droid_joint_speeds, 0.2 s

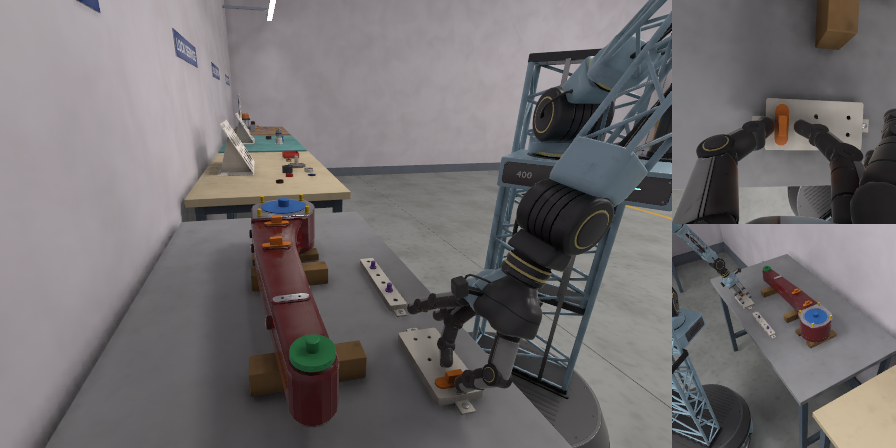R joints -36 53 -33 116 44 8 100, 696 2 44, 26 -29 -92, -61 -79 8, 25, tips 0 -24 176, 30 125 156, 0 24 178, -30 124 157. Torso joints 572. Camera 1149 125 441, -72 -60 -34, -64 76 1

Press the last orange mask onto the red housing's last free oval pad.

[0.00, 0.00, 0.00, 0.00, 0.00, 0.00, 0.00, 0.89, 0.000, 0.013, 0.000, 0.000, 0.000, 0.000, 0.000, -0.011, 0.000, 0.000, 0.000, 0.000, 0.000]
